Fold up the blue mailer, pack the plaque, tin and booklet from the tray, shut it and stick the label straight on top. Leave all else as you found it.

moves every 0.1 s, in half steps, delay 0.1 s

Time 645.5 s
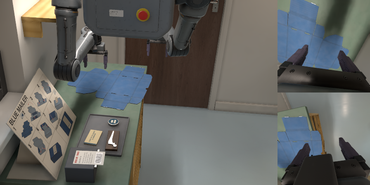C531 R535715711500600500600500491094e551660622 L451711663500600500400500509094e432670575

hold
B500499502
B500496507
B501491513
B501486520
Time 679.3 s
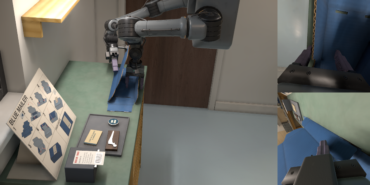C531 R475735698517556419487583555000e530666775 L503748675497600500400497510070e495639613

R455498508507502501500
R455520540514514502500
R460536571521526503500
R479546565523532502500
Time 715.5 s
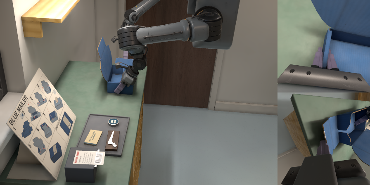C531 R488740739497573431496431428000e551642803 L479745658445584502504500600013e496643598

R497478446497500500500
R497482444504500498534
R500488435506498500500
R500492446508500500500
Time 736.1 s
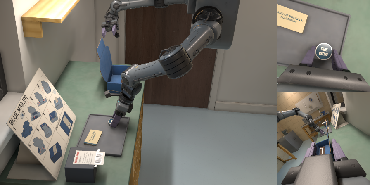C531 R463692729497509400404527505050e541658792 L479745587462593502505500600050e538638532

L500462506
L501444525
L505434548
L507434576e448476531
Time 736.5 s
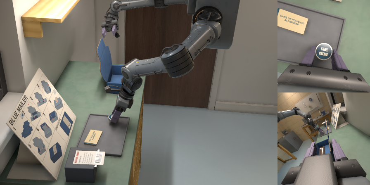C531 R464692729497509400404527505050e541658792 L480738590462593502505500600050e539636531

L508444593e423474552
L510462606e404480570
L513482611e400488587
L513494614e406494604
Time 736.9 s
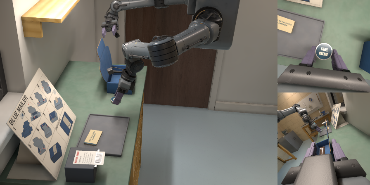C531 R463692729497509400404527505050e541658792 L481726609462593502505500600050e524631542

L510498617e408498614
L511500616e420500622
L513500617e434496629
L513500617e445484639
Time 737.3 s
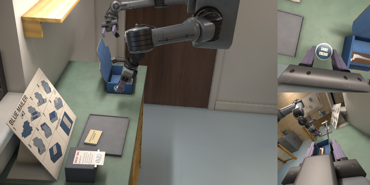C531 R463692729497509400404527505050e541658792 L484725635462593502505500600050e504630567

L513500617e459470646
L513500617e476470640
L511500616e488490629
L500504613e499494620
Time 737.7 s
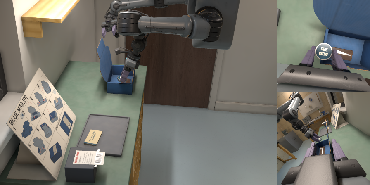C531 R463692729497509400404527505050e541658792 L487725658462593502505500600050e495625598

L487508610e508488610
L474510595e512500589
L467510578e512510565
L470510554
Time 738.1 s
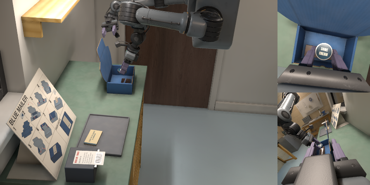C531 R463692729497509400404527505050e541658792 L485727684462593502505500600050e497625622

L480506531
L491502513
hold
hold
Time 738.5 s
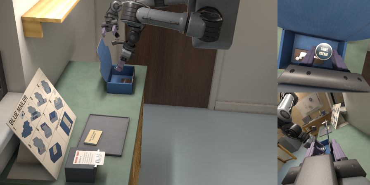C531 R463692729497509400404527505050e541658792 L480728693462593502505500600050e498627629

hold
hold
L497512500
L493528502
L488548505
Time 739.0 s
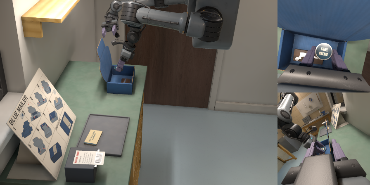C531 R463692729497509400404527505050e541658792 L480729693462593502505500600050e498627629

L485562505
L490558502
L497546500
L500530500
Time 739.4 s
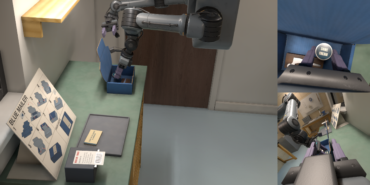C531 R463692729497509400404527505050e541658792 L477741694462593502505500600050e499635631

L500518500501500499510
L500510500501500499509
hold
hold
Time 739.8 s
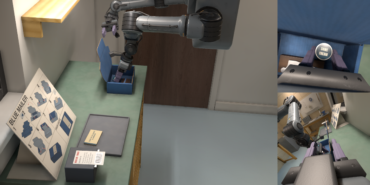C531 R463692729497509400404527505050e541658792 L477746694463593502505499600050e499639632

hold
hold
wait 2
L500482500
L501462499
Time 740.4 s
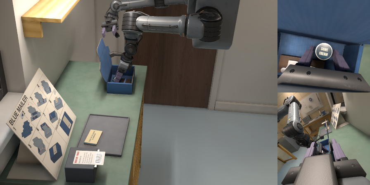C531 R463692729497509400404527505050e541658792 L477746694463593502505500600059e499639632

L517438491
L536424478e492442479
L543430455
L541448434
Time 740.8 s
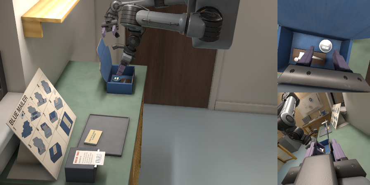C531 R463692729497509400404527505050e541658792 L482731690463593503506499600059e498630628

L528470407
L516486390499500499514
L505496381499496499500
L498498383500490497500e505486394
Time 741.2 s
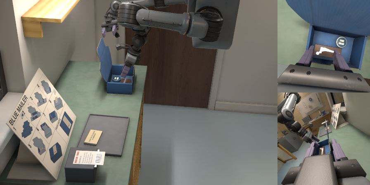C531 R463692729497509400404527505050e541658792 L487725672463593503506499600059e495623610

L486500385504476493500e513488390
L473500387507464493500
L467502387508458491500
L465502387508454488500
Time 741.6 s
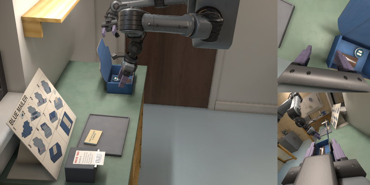C531 R463692729497509400404527505050e541658792 L483725643467594499484496599073e498620585

L462502387508454488500e542502403
L460502389508454488500e545496414
L463502389508454488500
L462502387507454490500
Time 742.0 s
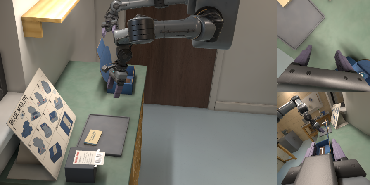C531 R463692729497509400404527505050e541658792 L475726618477597495450493586073e507621563

L462502387507454490500
L462502387508452488500
L462500387509452490500e534502463
L463502389508454491500e527502473
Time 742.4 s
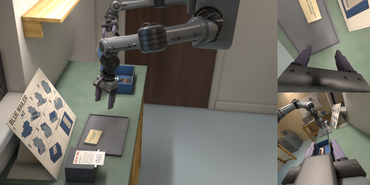C531 R463692729497509400404527505050e541658792 L466726593488599495422494562073e517623549

Re503498500 L468508393507456490500
L474516398507456490500
L481522413507462493500
L492526431505472494500
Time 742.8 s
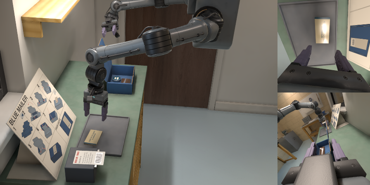C531 R463692729497509400404527505050e542658792 L460728570497600498405498532073e521624544

L496520453503480494500
L497514473500488497500
L498506490500494500500
hold
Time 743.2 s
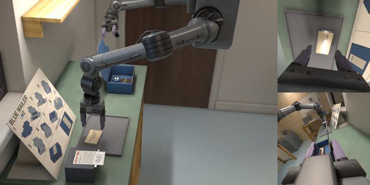C531 R463692729497509400404527505050e541658792 L459732561500600500402500519073e522628544

L500500500
hold
L500502500500502500495
L499516499
L498532496
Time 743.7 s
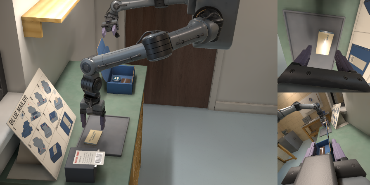C531 R463692729497509400404527505050e541658792 L459733560500600500402500519073e522628544

L498540496
L498538496
L499532499
L500526500
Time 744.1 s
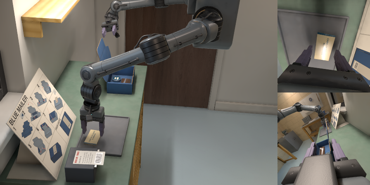C531 R463692729497509400404527505050e541658792 L458741559501600500402500519068e520632546

L500526500
L500522500
L500514500
hold
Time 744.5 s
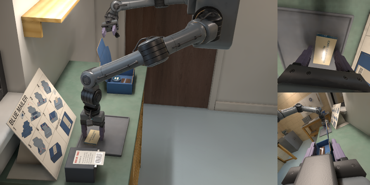C531 R463692729497509400404527505050e541658792 L459747560500600500402500519068e519635547

hold
L500500500499500501482
hold
hold
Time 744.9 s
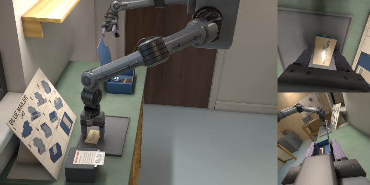C531 R463692729497509400404527505050e541658792 L458747559500600500402500519068e519635547

hold
hold
hold
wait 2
L500482500501500499490
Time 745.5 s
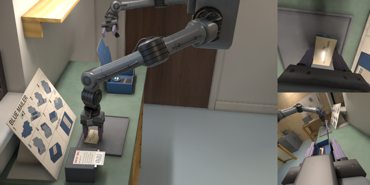C531 R463692729497509400404527505050e541658792 L458747559500600500402500519056e519635547

L502462504
L504442522
L511430545500498500500
L519430568500496500500e508462494
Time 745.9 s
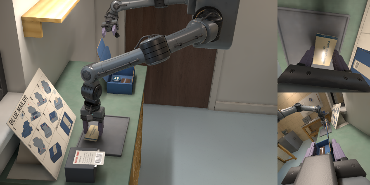C531 R463692729497509400404527505050e541658792 L459741560500600500402500519056e520632545

L523438585500496500500
L525458598
L528478606500496497500
L531492609
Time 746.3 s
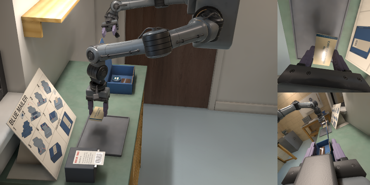C531 R463692729497509400404527505050e541658792 L464726580499600500401499517056e521625545

L530498610500496500500e465498539
L530500610e461496546
L531500612501496501500e461500549
L531500612501496499500e459506557
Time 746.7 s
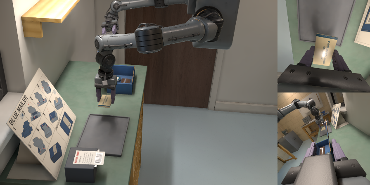C531 R463692729497509400404527505050e541658792 L470725604500600499401500514056e513625553

L531500612501496499500e458506564
L531500612e459504576
L531500612500498500500
L530500610500496500500
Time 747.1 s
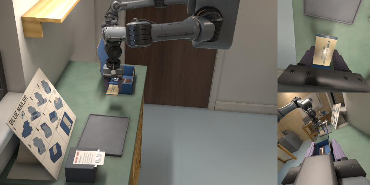C531 R463692729497509400404527505050e541658792 L477725629500600500401500511056e504626568

L530500610
L530500610501496499500e474506595
L530500613e478486602
L525504612501498501500e486484608
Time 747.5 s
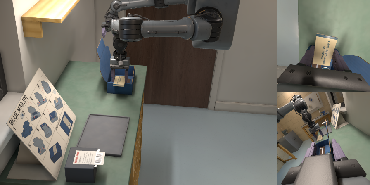C531 R463692729497509400404527505050e541658792 L484725654500600500400500508056e497628588

L518506608501498501500
L511510599500498500500
L501514585
L499512561
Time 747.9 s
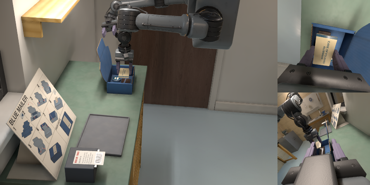C531 R463692729497509400404527505050e541658792 L489726675500600500400500507056e495628611

L498506536
L497502516
hold
hold
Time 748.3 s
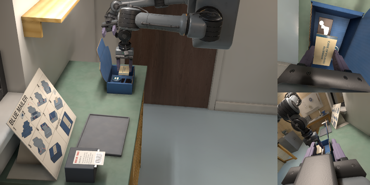C531 R463692729497509400404527505050e541658792 L488728687500600500400500506056e496630620

hold
hold
L496510499
L489522498
L480536498500498500500
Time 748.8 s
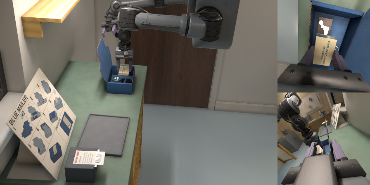C531 R463692729497509400404527505050e541658792 L488729687500600500400500506056e496630620

L474546498
L483548501
L494544500e503520511
L499532499
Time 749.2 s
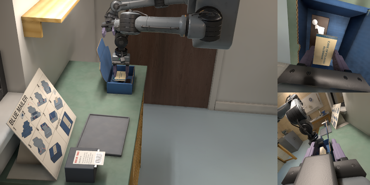C531 R463692729497509400404527505050e541658792 L484737687500600500400500505056e496636622

L500518500500500500510
L500508500500500500509
hold
hold
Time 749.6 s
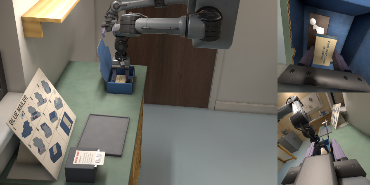C531 R463692729497509400404527505050e541657792 L484743687500600500400500506056e497639624

hold
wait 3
R495500493 L501476499503500500500
R492500485 L506452497507500498467
R484500472 L521440489523500499500
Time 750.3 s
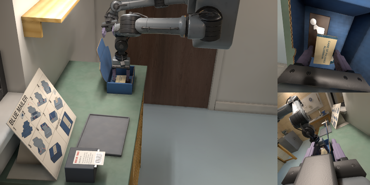C531 R463692728497509400404527505050e541658792 L484741687500600501400500506065e496637622

R480500466499500499500 L541438478541500497500
R481502464 L557454460552500496500
R483502471 L564476456556500497500e532532313
R489502482501502499500 L556490465545500498500e539530355
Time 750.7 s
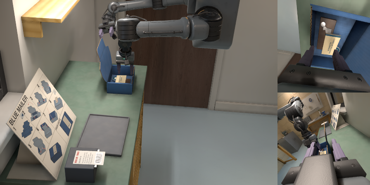C531 R459692722497508400404527505050e538659788 L491729682501596527400500506051e496635594

R494500489 L538496475530500497500e535526408
L518500492515500498500
hold
L500500500
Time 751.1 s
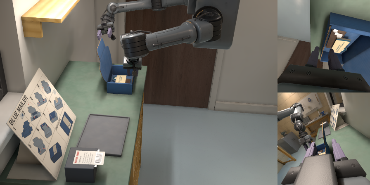C531 R458692719496509400404528506050e537660787 L500728676503587549400500505032e502641572

hold
R500500500
hold
L500512506
L502532518
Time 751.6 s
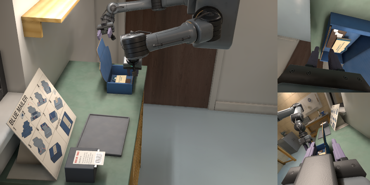C531 R458692719497509400404528506050e537660787 L500728676503587550400500505032e502641572

R499500489 L504546528
R500500470499500499500 L504548528
R501500455 L502540521500500500468
R499500450 L502528515
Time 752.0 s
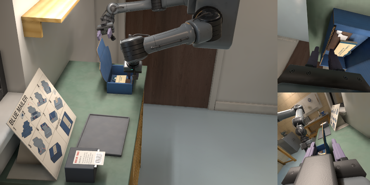C531 R457692716497509400404528506050e537662786 L501736681503587550400500506032e501647577

R499498453499500499500 L501516511
R499498453 L499508504
R498500463501500499460
R501502484501500499460 L501500499
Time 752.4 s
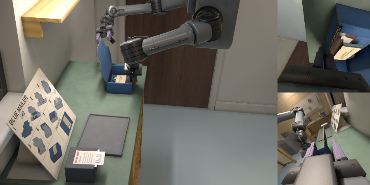C531 R457692706497508400404529505050e536667783 L501741684503587550400500505011e501650580

R501500499500500500460
R500500500
R500498500500500500464
hold
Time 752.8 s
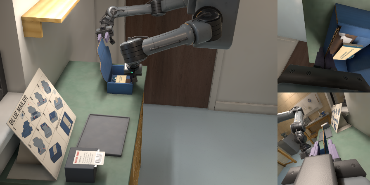C531 R457692703497508400405529505022e536667782 L501741684503587550400500506007e501650580

R500500500
hold
hold
hold
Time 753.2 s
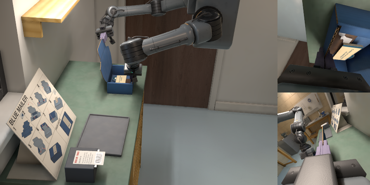C531 R457692703497508400405529505002e536667782 L501741684503587550400500506007e501650580

R504500498500500518500
R511500499501500550500
R516502501502500569500
R517506499504500576500
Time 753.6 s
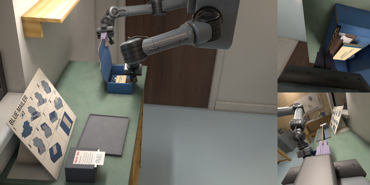C531 R458691703496509400402519505002e538668784 L501741684503587550400500506007e501650580

R517510499504500579500
R516514501504500579500
R513518501504500579500
R511520499504500579500
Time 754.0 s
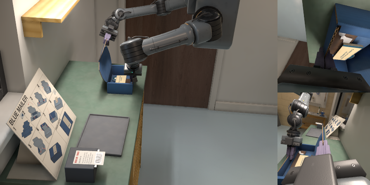C531 R462693702491508401410456505002e545669789 L501741684503587550400500505007e501650580

R510524501504500579500
R507526501505500578500
R501528501505500578500
R499530501505502578500
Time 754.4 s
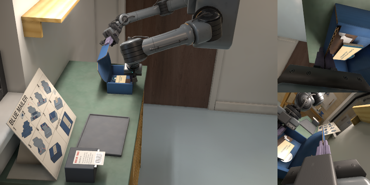C531 R464697702487504401450413503002e548669791 L501741684503587550400500505007e501650580

R496532502504502576500
R492532500504502576500
R487532502505502578500
R483530501505502578500
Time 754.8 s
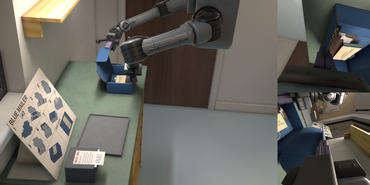C531 R464703702486499401499400501002e547670790 L501741684503587550400500506007e501650580

R486524501504502558500
R493510502503502527500
hold
hold
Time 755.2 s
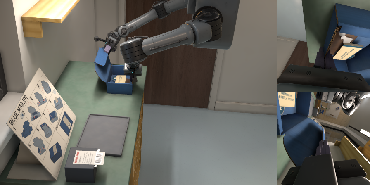C531 R461709702488496401546411498002e543671787 L501741684503587550400500506007e501650580

R513490501499502472528
R527476500497502444500
R533470503497500432500
R530468511495500428500
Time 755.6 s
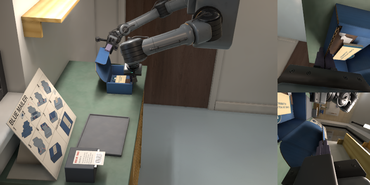C531 R464706702486497401527404499002e547671790 L501741683503587550400500506007e501650580

R526468534496500429500
R523470558497498435500
R515478576497498449500
R507490582498500460500
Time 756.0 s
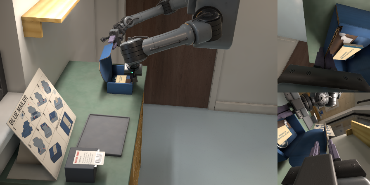C531 R469700708485501401481402501030e555668796 L501741684503587550400500506007e501650580

R491520570503502452500
R477550552507506436500
R469562540509508430500
R469564531511506429500
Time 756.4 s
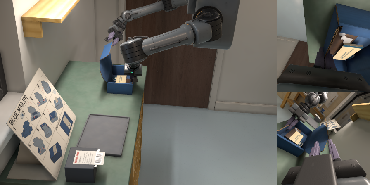C531 R469701724486508401445416501030e555664798 L501741684503587550400500505007e501650580

R461564519512506427500
R459564503512508427500
R462552482511508429500
R467536465511508431500
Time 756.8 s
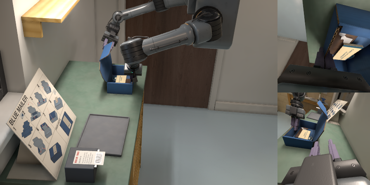C531 R460717730489524404406465501030e539662788 L501741684503587550400500505007e501650580

R478518456510506444500
R490504461506504460500
R498500479503502479500
R500500494
